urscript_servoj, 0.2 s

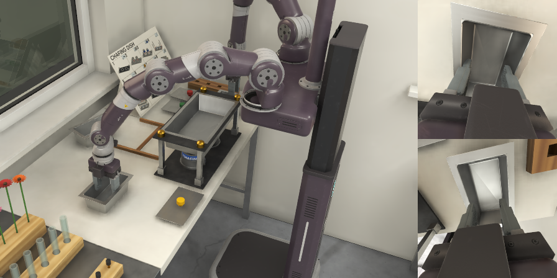R joints 31 43 42 91 0 4 -29, 334 -354 877, -1 1 -100, -3 -100 0, 44. L joints 28 79 17 48 0 36 62, 503 420 827, 0 0 -100, 100 0 0, 58. Torso joints 848. Base. Camera -263 1431 1861, 31 -77 -55, -92 -39 4
servoj([0.5444, 0.7419, 0.7396, 1.5948, -0.0025, 0.0760, -0.5137]) # right
rq_move(135) # right
servoj([0.4836, 1.3847, 0.2958, 0.8292, 0.0053, 0.6294, 1.0856]) # left
rq_move(98) # left
set_torso([0.848])
set_base([0.000, 0.000, 0.0000])

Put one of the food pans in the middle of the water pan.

servoj([0.5454, 0.7416, 0.7400, 1.5953, -0.0006, 0.0751, -0.5165]) # right
servoj([0.4823, 1.3456, 0.3072, 0.8583, 0.0049, 0.6285, 1.0871]) # left
rq_move(89) # left
set_base([0.000, 0.000, -0.0001])
